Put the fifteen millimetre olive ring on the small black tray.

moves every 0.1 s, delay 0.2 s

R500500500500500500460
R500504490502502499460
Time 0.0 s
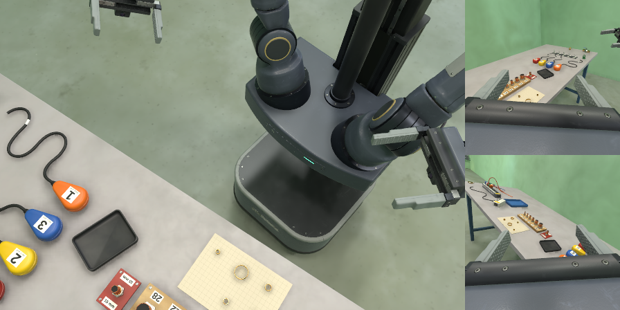C563 R446657398516507402409462482110e510630468 L558651322401507490491511599110e647646400

R499511475504505497460
R498516462506507495500
R497520456507508494460
R497521454508509494460
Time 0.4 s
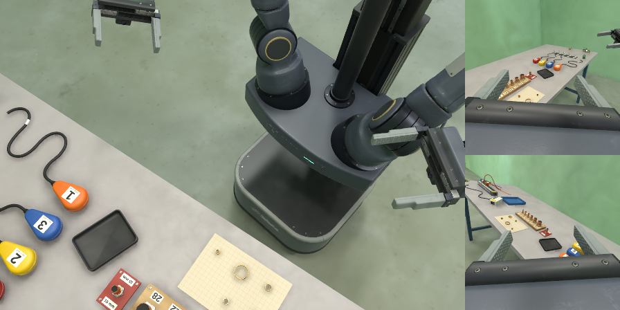C563 R446661388511511401407466486089e510630469 L558651322401507490491511599110e647646399

R497522451509510494460
R497522452509510494467
R497522452508510494500
R497522453508510494500
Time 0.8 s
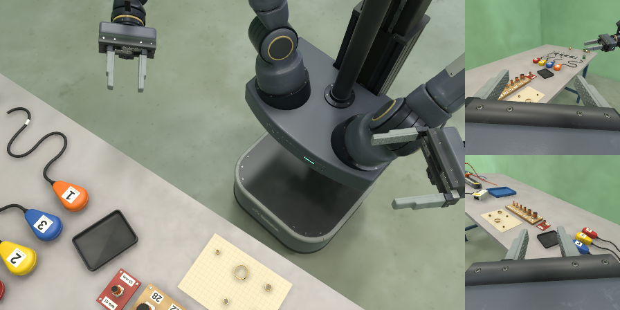C563 R445670368500523403403476494033e505631468 L558651322401507490491511599110e647646400

R498522452508510494500
R497522453508509494500
R497521454508509494500
R498521452508510494500
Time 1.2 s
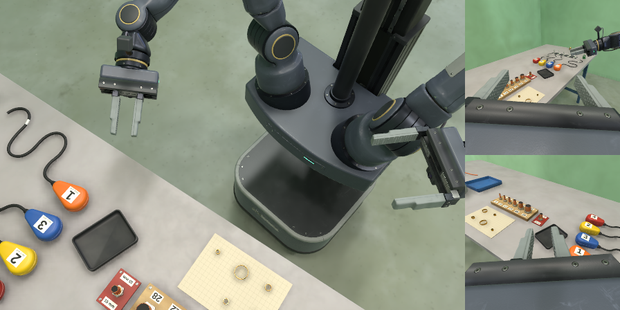C563 R443680346489536407401485506029e495633461 L558651322401507490491511599110e647646400

R498521452508510495500
R497521453508510494500
R497521453508510494500
R498521453508509494500
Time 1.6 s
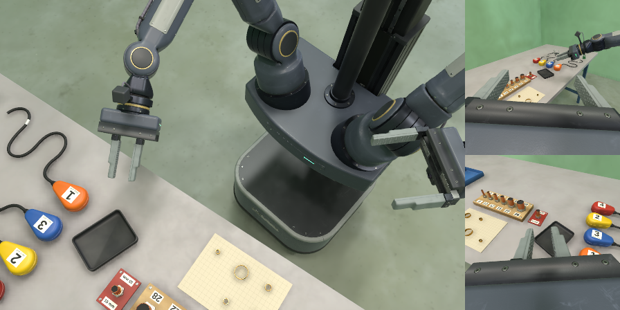C563 R443689329482547413402492516029e488635445 L558651322401507490491511599110e647646400

R498522453508509494500 L501499501
R498521454508510495500
R499520455508510495500
R500516461507508496500
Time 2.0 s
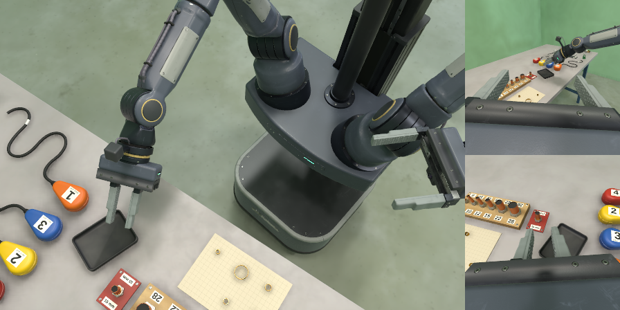C563 R442699306475560424405498530029e494638418 L558651322401507490491511599110e647646400

R499514469505507496500
R499509480503505497500
R500504492
hold
